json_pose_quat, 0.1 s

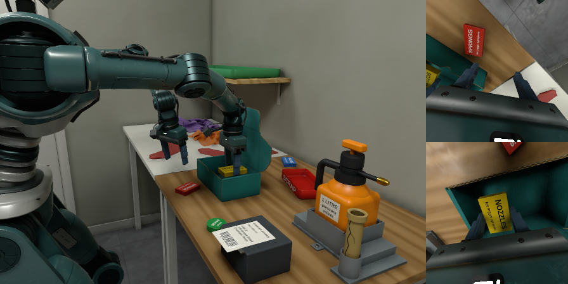R 565 -2 79, 1 0 -100, 0 100 0, 51. L 405 122 98, 18 10 -98, -47 88 0, 77. Base. Camera 129 -842 442, 38 88 -28, 92 -40 0
{"right": {"position": [0.565, -0.002, 0.079], "rotation": [0.006, 0.000, 1.000, -0.002], "gripper": 0.051}, "left": {"position": [0.405, 0.122, 0.098], "rotation": [0.100, -0.241, 0.965, 0.025], "gripper": 0.077}, "base": [0.000, 0.000, 0.000]}

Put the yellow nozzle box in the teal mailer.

{"right": {"position": [0.564, -0.003, 0.046], "rotation": [0.007, 0.000, 1.000, -0.002], "gripper": 0.048}, "left": {"position": [0.404, 0.122, 0.098], "rotation": [0.101, -0.240, 0.965, 0.024]}}
